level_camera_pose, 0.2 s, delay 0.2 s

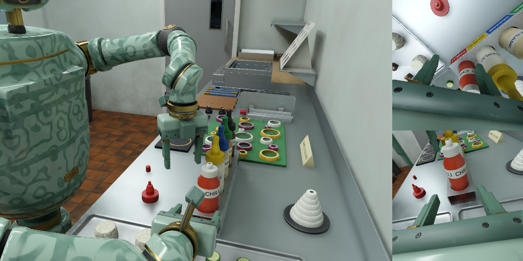R 11 397 487, 24 30 92, 97 1 -25, 72. L -25 351 628, 1 100 -1, 93 0 36, 68. Base. Camera 1387, 1 39 92, 100 -2 0
R503599372524530592597501475072 L494588407501600499593500536068 B500500500

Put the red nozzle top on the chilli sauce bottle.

L476600418500600499589501546068
